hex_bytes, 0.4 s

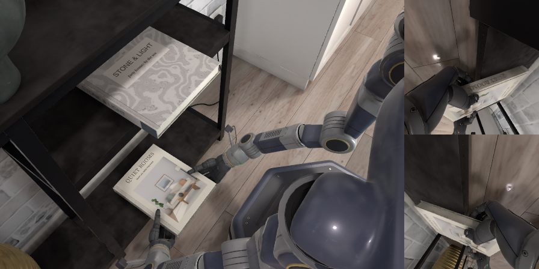R -34 1080 525, -94 -2 -34, -3 100 4, 21, tips 16 30 124, 20 66 125, 3 65 126, -13 65 122, -27 63 109. L -138 1079 377, 1 -3 100, 5 -100 -3, 21, tips 16 -31 124, 20 -67 125, 4 -66 125, -12 -65 121, -28 -65 109. Camera 1189, 0 84 54, 100 0 0

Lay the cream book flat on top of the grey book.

7896227A191A7FF670F067E87F68087FF7E87F58008008008008008007F180480178E9CE7AA7077F297CF0C7F38078077FE8108008008008008008008008088057F2
